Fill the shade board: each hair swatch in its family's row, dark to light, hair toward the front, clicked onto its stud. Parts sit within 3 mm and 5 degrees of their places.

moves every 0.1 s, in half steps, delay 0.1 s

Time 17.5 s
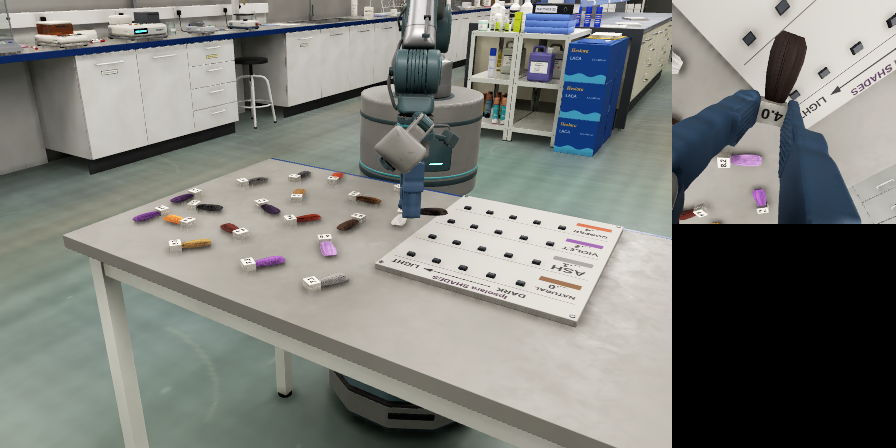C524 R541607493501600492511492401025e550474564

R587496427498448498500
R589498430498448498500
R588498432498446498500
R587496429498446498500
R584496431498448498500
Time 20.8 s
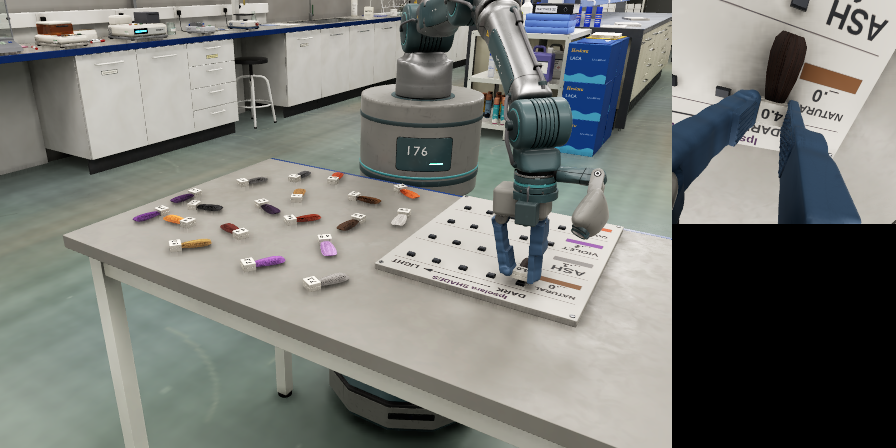C524 R581621460507600497582492443025e570512547

R498508502
R500510504
R500510504
R500508502
R498508502
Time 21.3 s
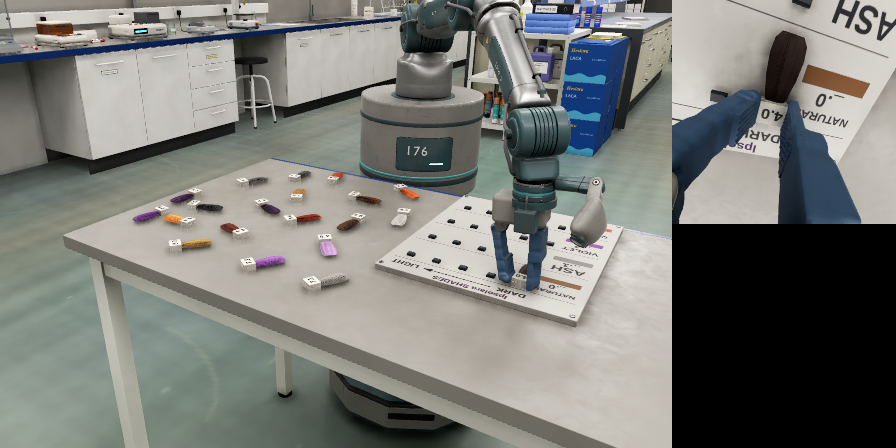C524 R581624460507600497582492443025e570514546

R498512502
R498518502
R498522502
R498498500
hold
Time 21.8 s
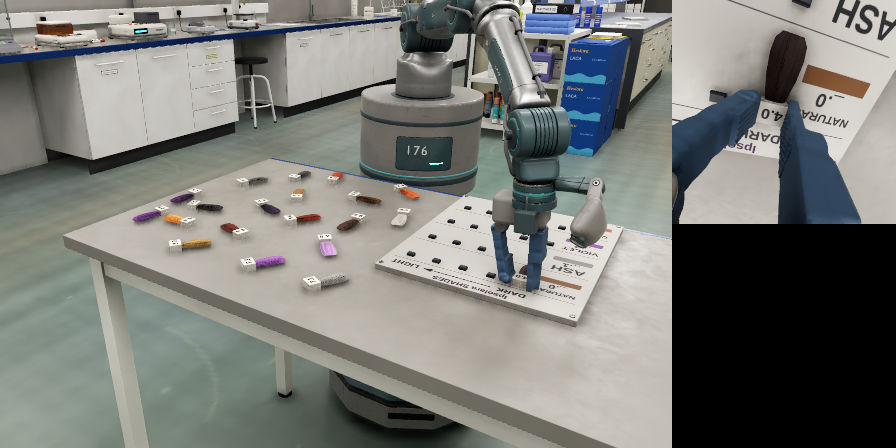C524 R581624460507600497582492443025e570515546

R498498502
hold
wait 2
R498494502
R498490502
R498488502
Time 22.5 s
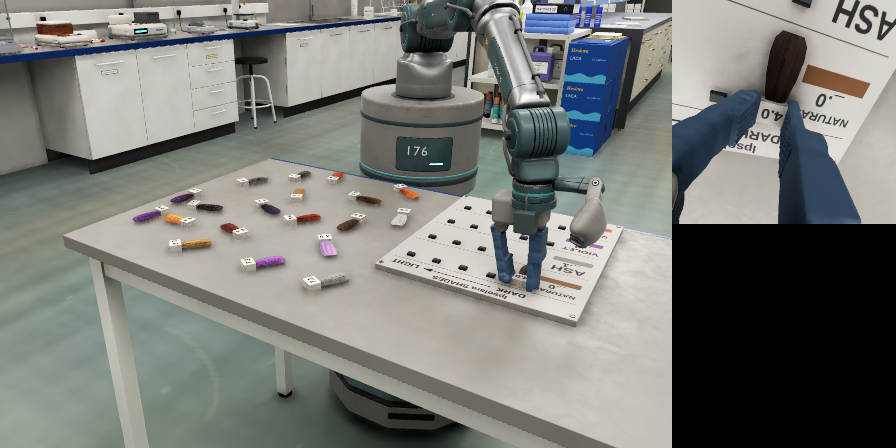C524 R581624460507600497582492443025e570514546

R498488502498498500500
hold
hold
R498490500500498500510
hold
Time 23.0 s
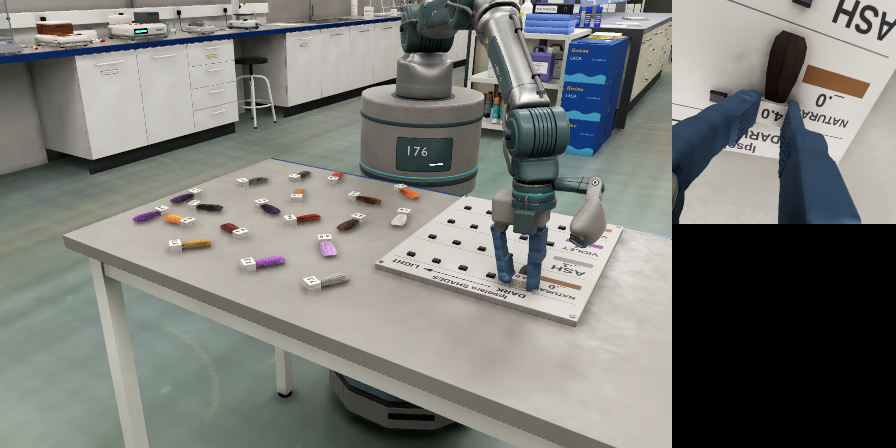C524 R581624460507600497582492443025e570514546

hold
hold
R499502506500500500500
R500500504
R500498504
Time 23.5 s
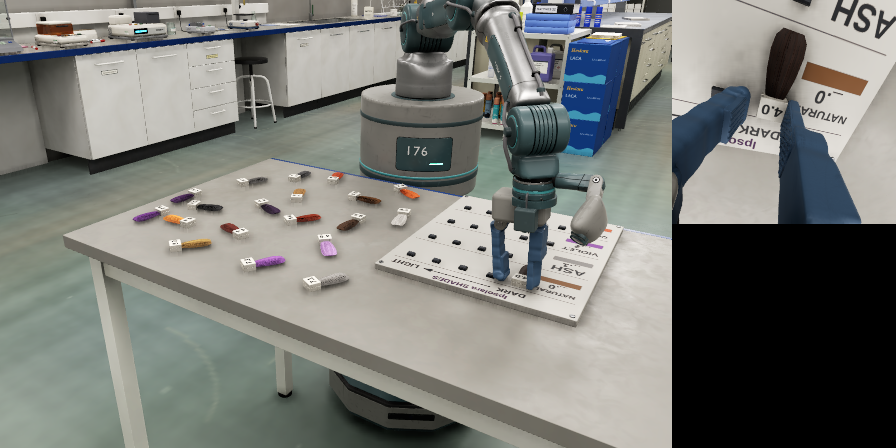C524 R581623460507600496582492443035e570514547

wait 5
R500498504
hold
R500496504
R500496504
hold
R500494504
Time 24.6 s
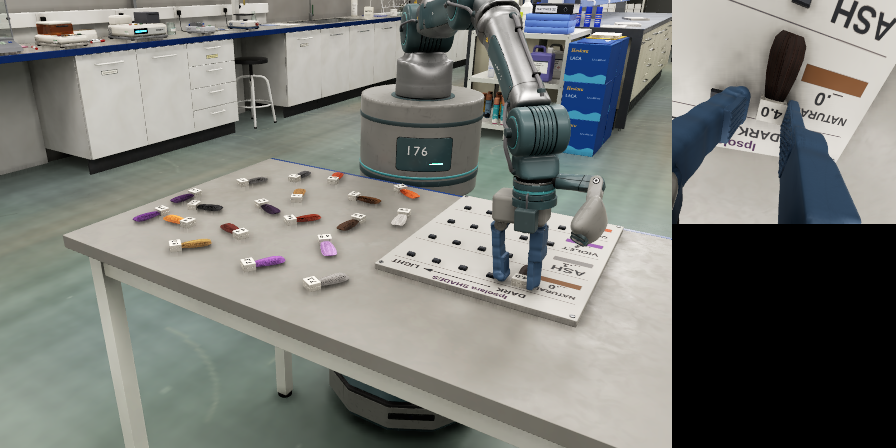C524 R581623460507600496582492443035e570514547

R500476504
R497456506500496500500
R488444517500486500500
R477448528500474500500
R465466540500458500500
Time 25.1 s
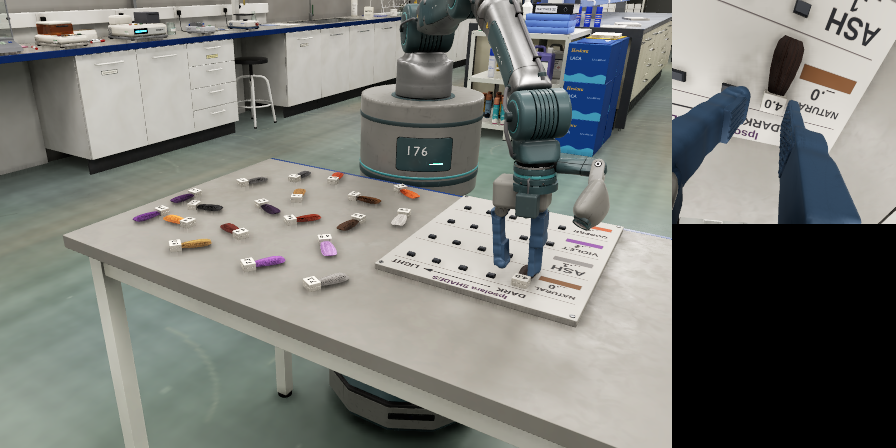C524 R580614462508600497586492450035e569503549

R456488551500446500500
R451498557502442500500
R451498557502440500500
R453496557502440500500
R453496557502440500500
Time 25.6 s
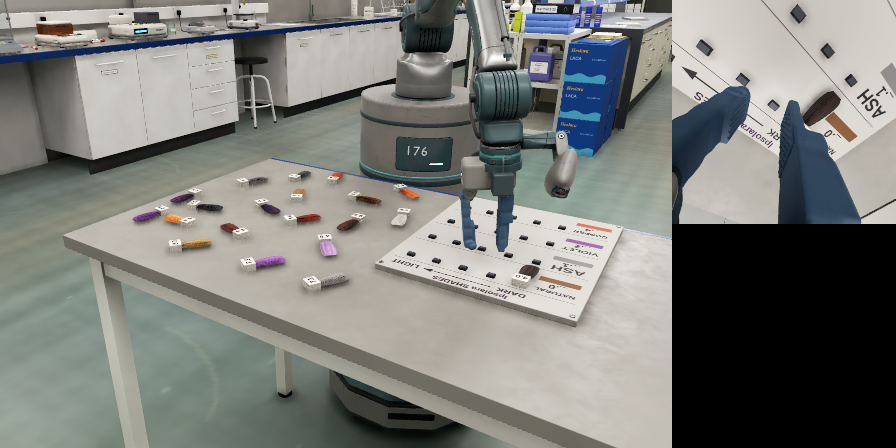C524 R568612476509600501600491500035e562491554

R451498557500440500500
R451498557500440502500
R451496557502440502500
R453498555502442500500
R453498555502442500500
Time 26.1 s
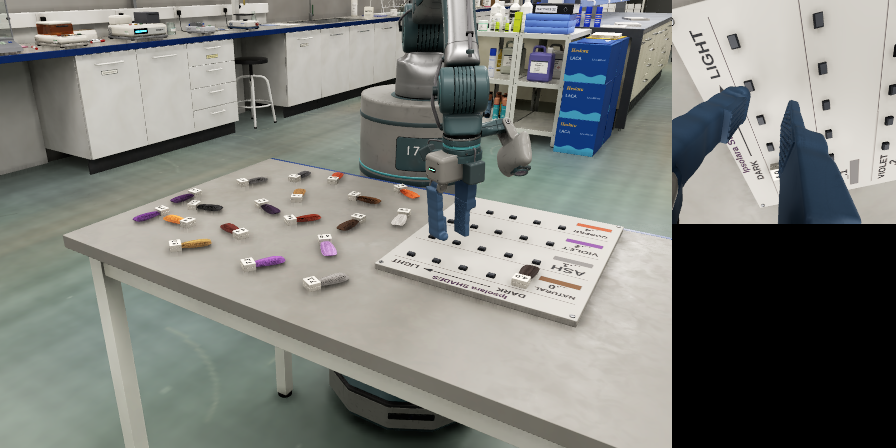C524 R554612491507600504584492554035e555482559

R453498557502440502500
R451498557502440502500
R451498555502440500500
R451498555502440500500
R453496555502440500500
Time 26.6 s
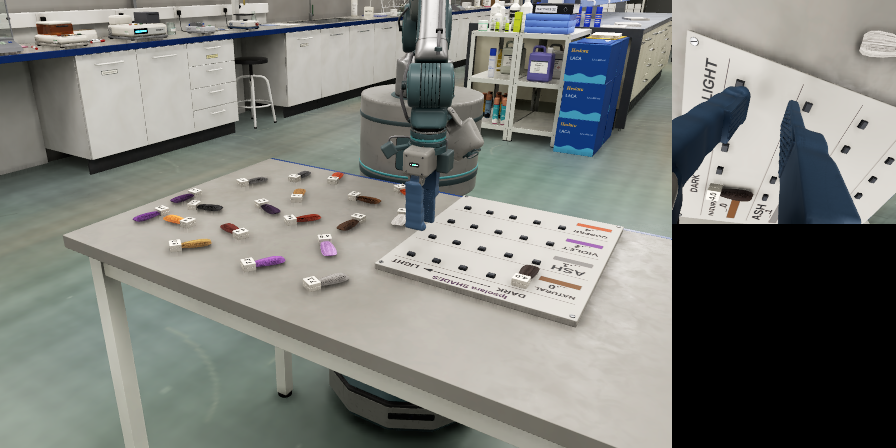C524 R541612506503600508541492591035e549475564

R453496555500440502500
R453498555500442502500
R453498557502442500500
R451498555502440500500
R451498555502440502500
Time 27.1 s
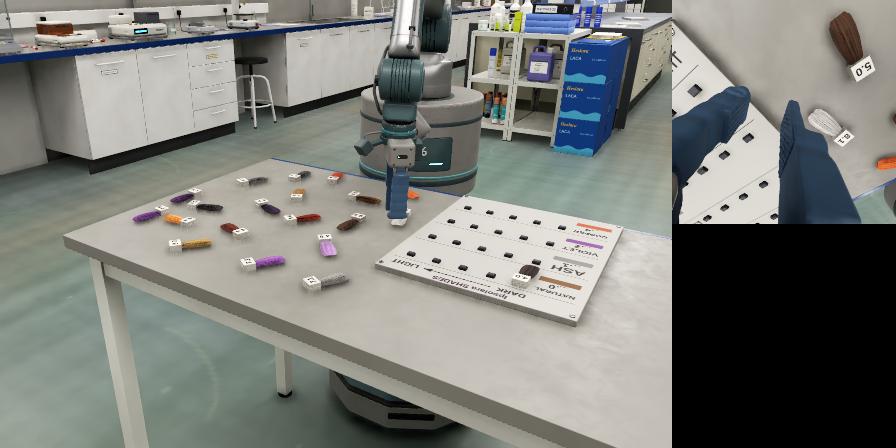C524 R528612520499600508486492599035e542469570

R453498555502440502500
R453498555502440502500
R455498555502442502500
R460496548500450502500
R467498539500460502500
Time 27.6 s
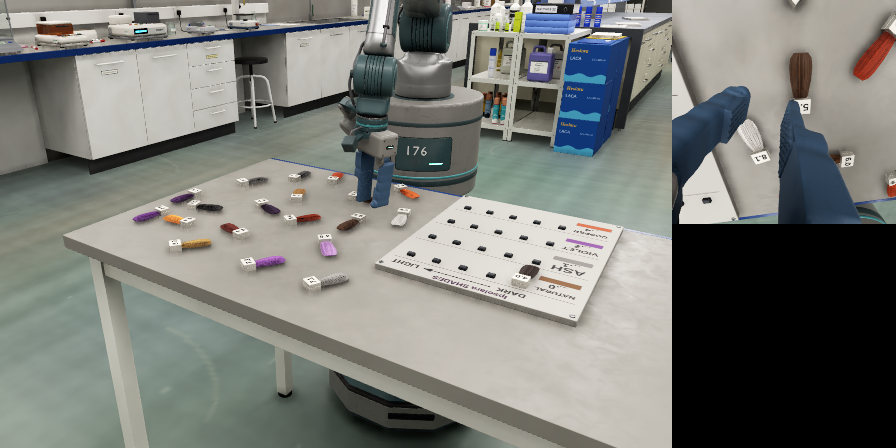C524 R515612535495600506435492576035e535464576

R477512528502470500500
R486522518502480500500
R495516511500490502500
R499504506500496502500
R502496502
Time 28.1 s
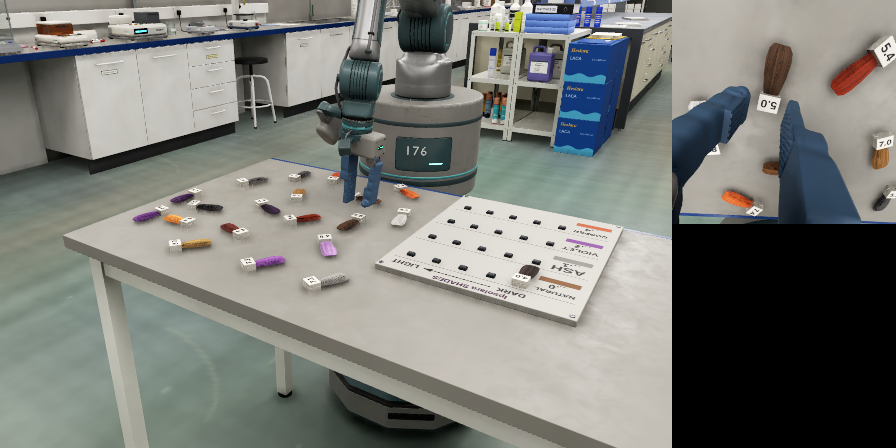C524 R510616540493600505421492560035e532466577

hold
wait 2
R504498500
R504498498
hold
hold
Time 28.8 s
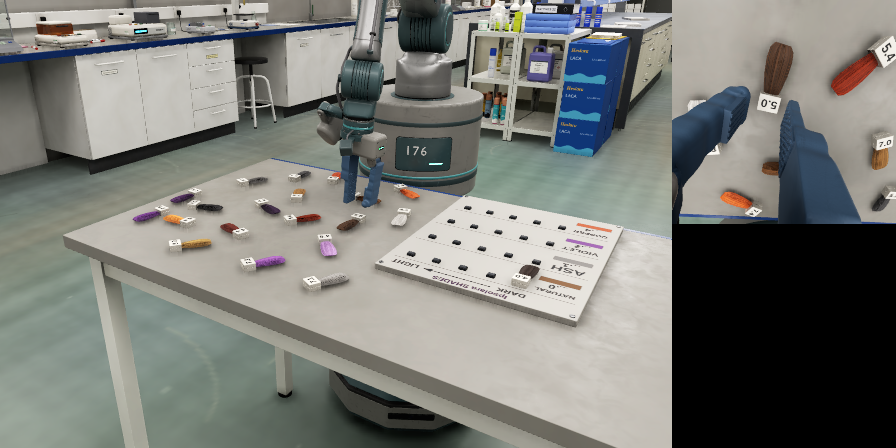C524 R511616540493600505421491560035e532466576

hold
R503524506500498500500
R505548511500496500500
R505548509
R504530504
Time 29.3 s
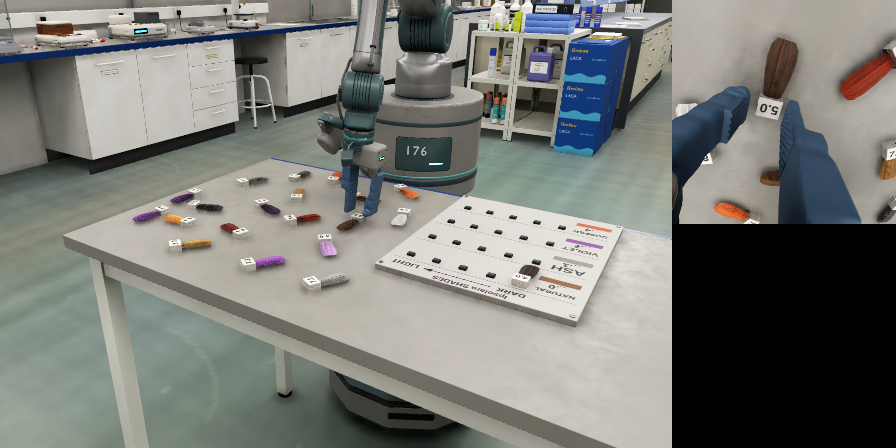C524 R511624541493600505420491559035e531471572

R502516502498500500500
R502508502
hold
hold
hold
R502498502500500500465
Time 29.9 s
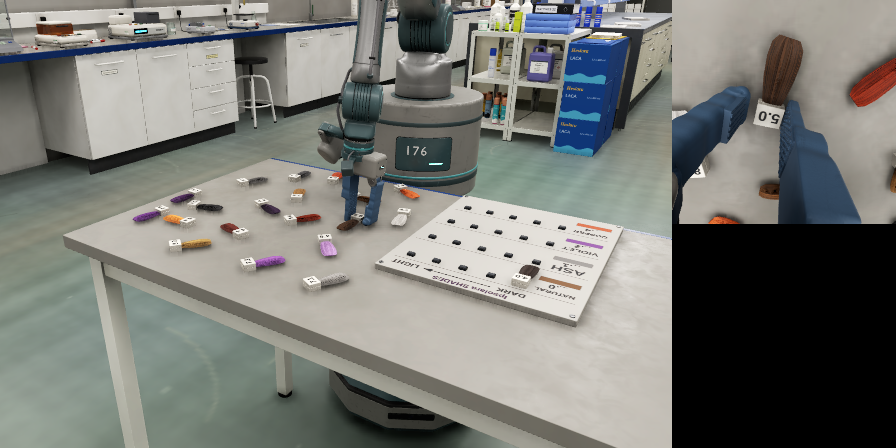C524 R511626541493600505420492559035e530473571

hold
hold
hold
hold
hold
R502476500
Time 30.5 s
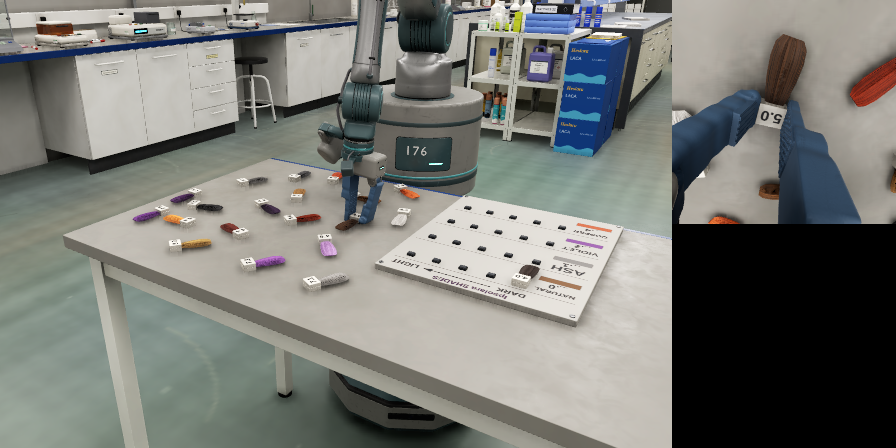C524 R511626541494600505420492559025e530473571

R504456498500502500500
R513448491500514500500
R520450480500528500500
R530460465500542500500
R539472456500554500500
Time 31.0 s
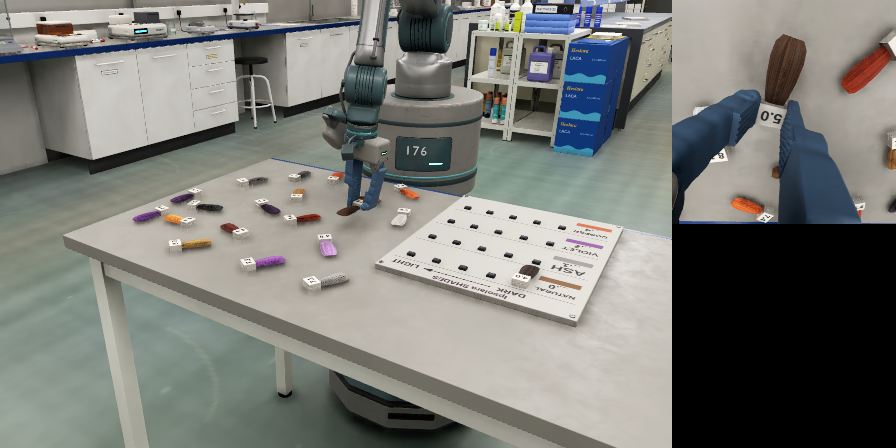C524 R514616538494600505429492570025e535466575

R544484453500560498500
R544494453500560498500
R542498452500560498500
R542498452498560498500
R544496451498560500500
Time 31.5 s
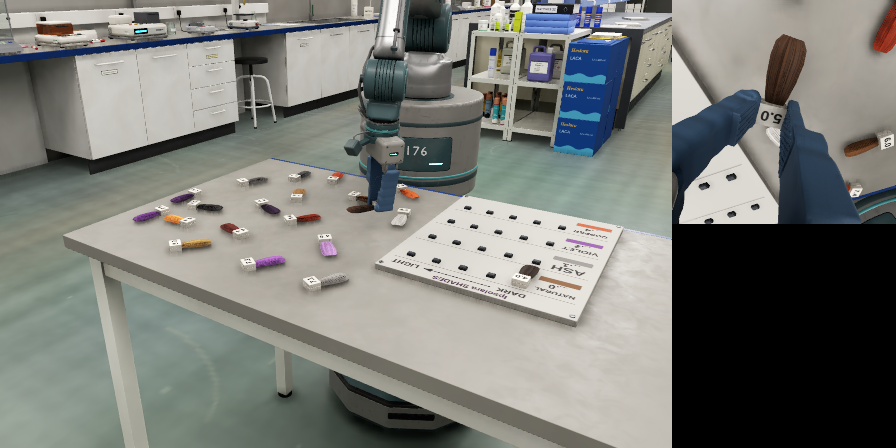C524 R525613524498600509479491597025e542470569

R544496451498560500500
R544498451498560498500
R542498452498560498500
R542496452500560498500
R542496450498560498500
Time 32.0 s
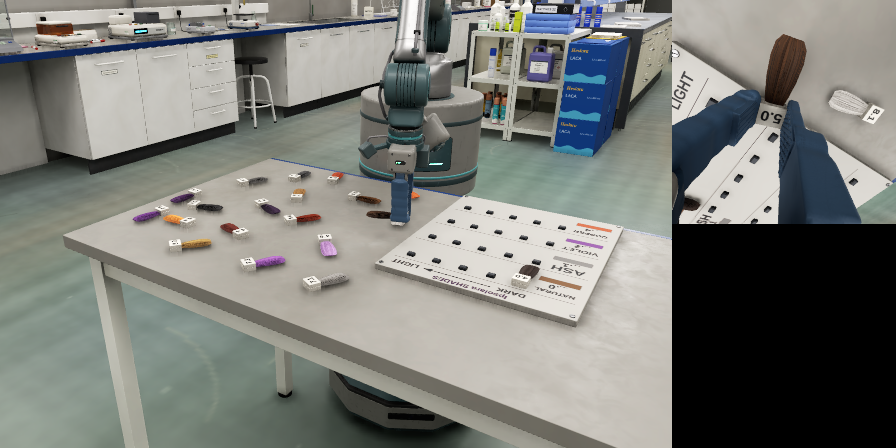C524 R537613510503600509536491593025e547475564

R542498450498560500500
R542496450498560500500
R544496453498562498500
R542496452498562498500
R542496450498560498500
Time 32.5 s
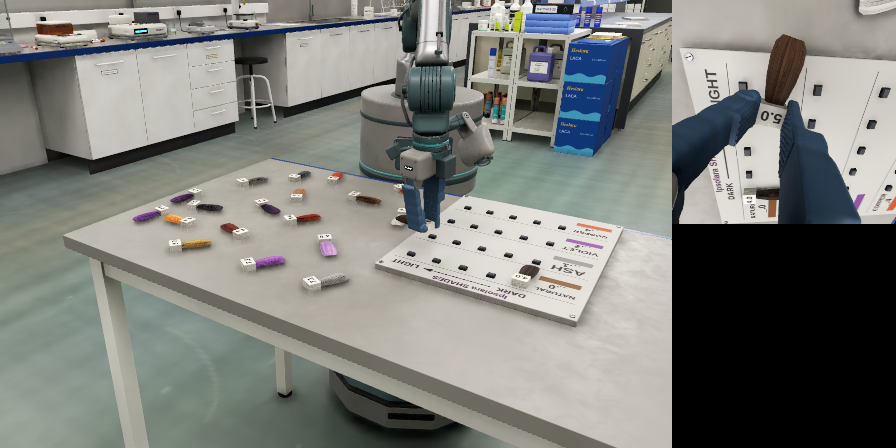C524 R548613496508600505581490558025e552481559

R542498450500560498500
R542498450498560500500
R542498452498560500500
R542494450498560498500
R540496450498560498500
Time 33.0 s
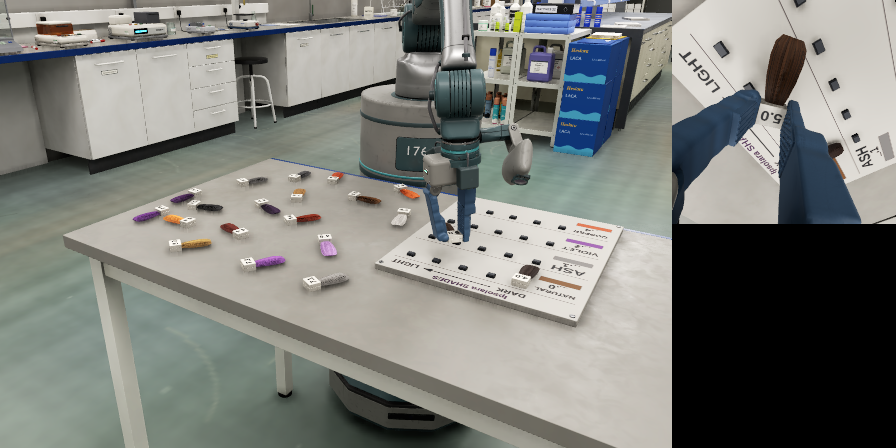C524 R559613482510599501599490504025e558488555

R540496450498560500500
R539500454498560500500
R533506459498552500500
R526516467498540498500
R516524480498526500500
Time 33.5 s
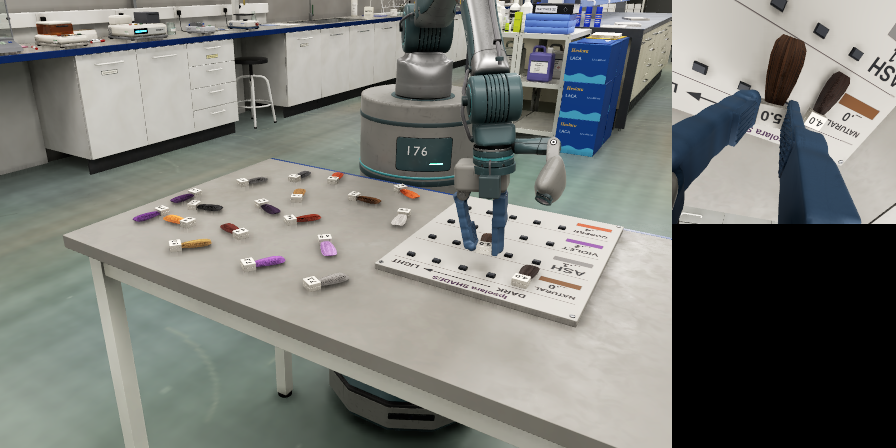C524 R570614469509599496588490453025e564497551

R509528491498512500500
R504518498498504500500
hold
hold
hold
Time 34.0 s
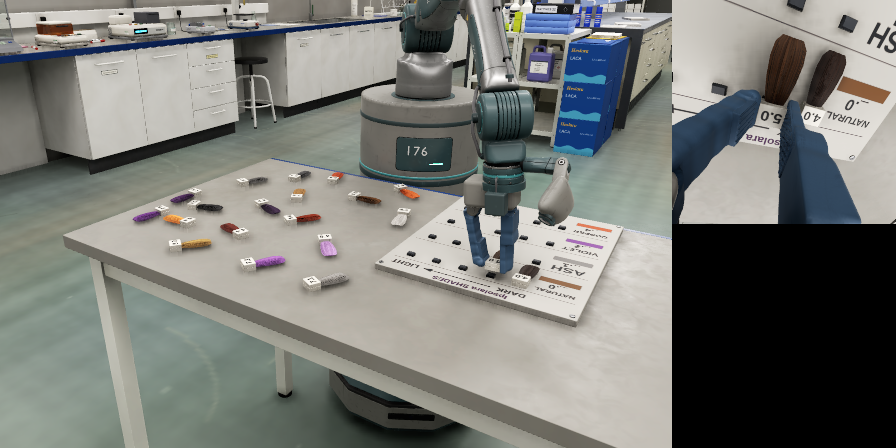C524 R571619467509599494583489445025e565500550

hold
R498498504
hold
R498496502
R498496502
hold
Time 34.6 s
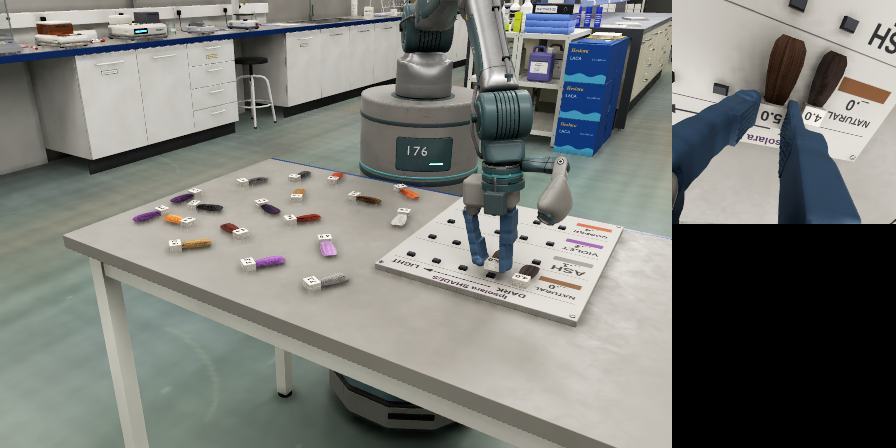C524 R571619467509599494583489445025e564500550

hold
R500500504
R500504504502502502500
R497508506
R497508506502502502500
R497508506502500502500
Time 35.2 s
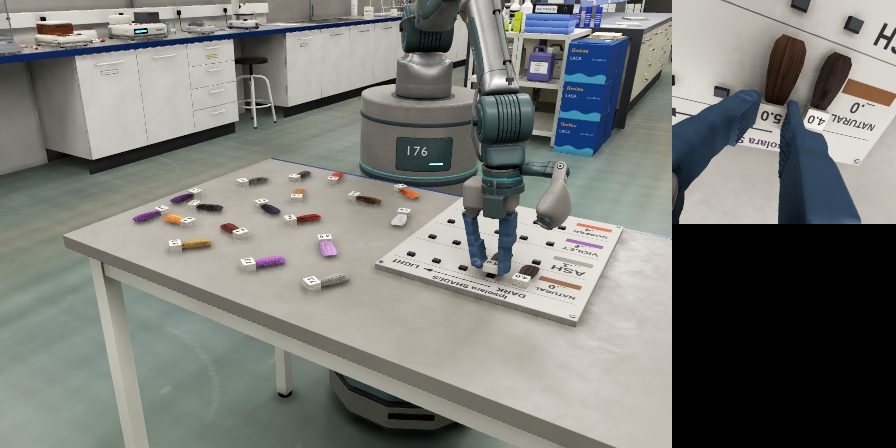C524 R571621468507600495582491444025e565502549

R500508504
R500508502
R500508502
R500510502
R500512502
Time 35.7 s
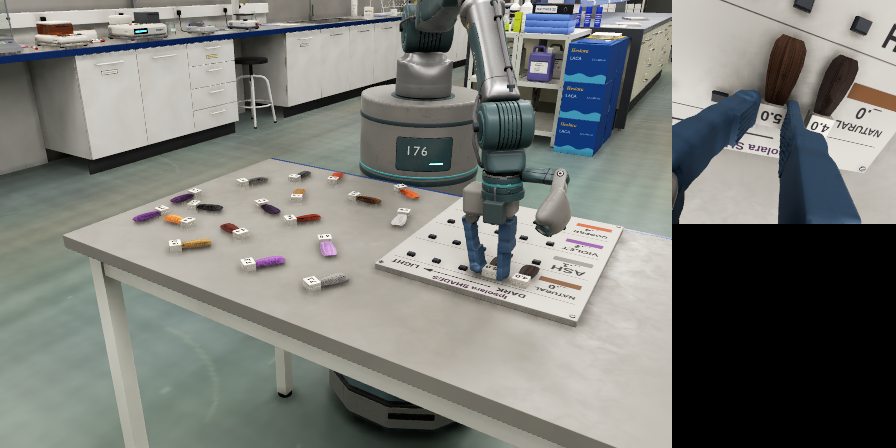C524 R571624468507600496583492444025e565504549

R498512502
R498516502
R498520502
R498526502
R500498500
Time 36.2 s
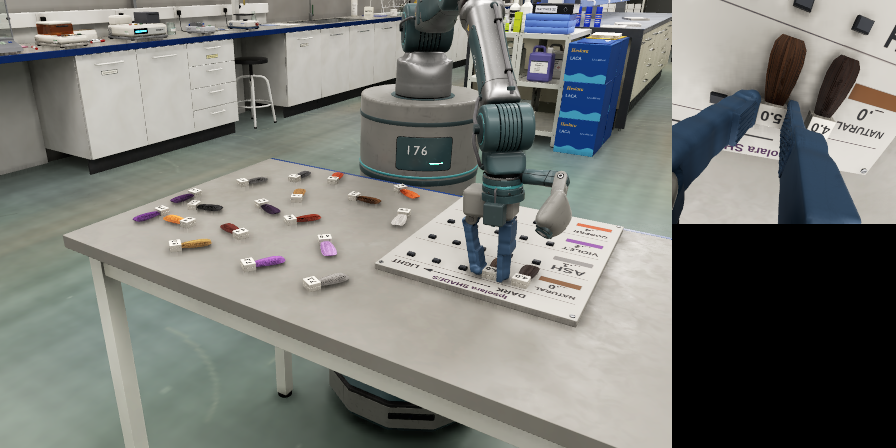C524 R571624468506600496583493444025e565506548

R500498502
hold
hold
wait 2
R498494502
R500490502
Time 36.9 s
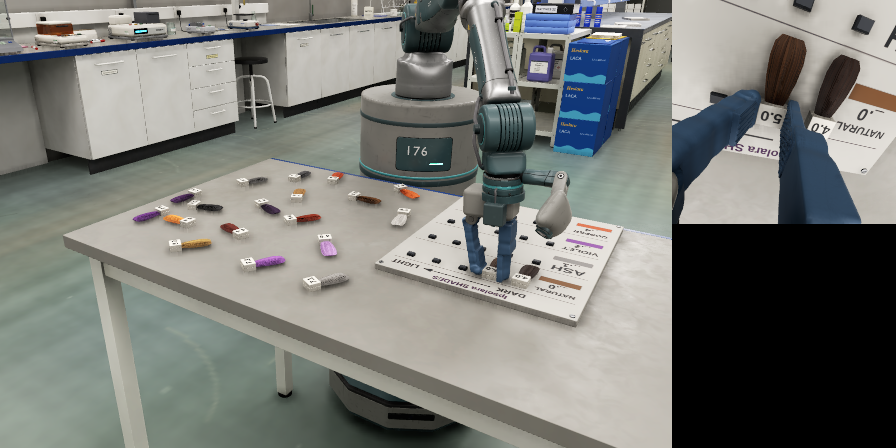C524 R571624468506600496583493444025e565504549

hold
hold
R500492502500500498510
R500492500
hold
R500494502
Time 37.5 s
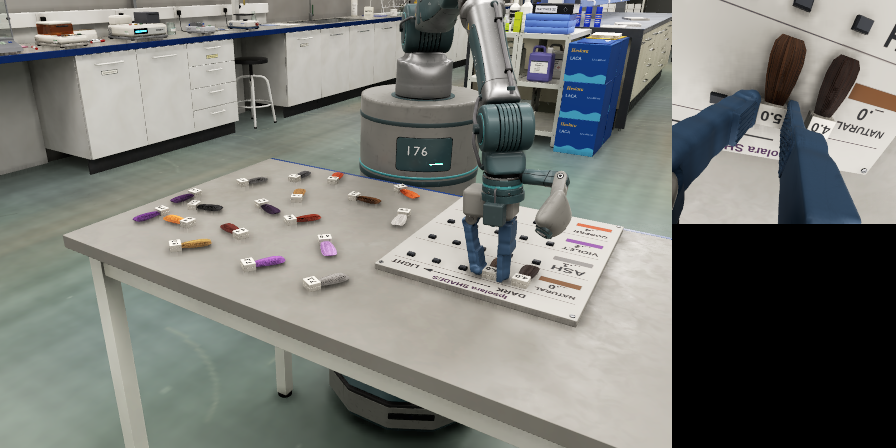C524 R571623467507600496583492444033e565504549

R500500504500500500500
hold
hold
hold
R498476504
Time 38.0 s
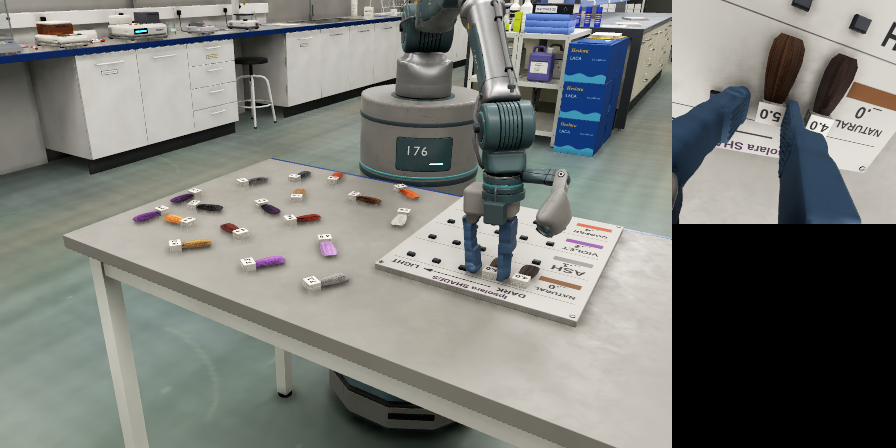C524 R571623468507600496583492444035e565504549

R495454507
R483444522498496500500
R467448539500494500500
R449466559500492500500
R435488575500490500500
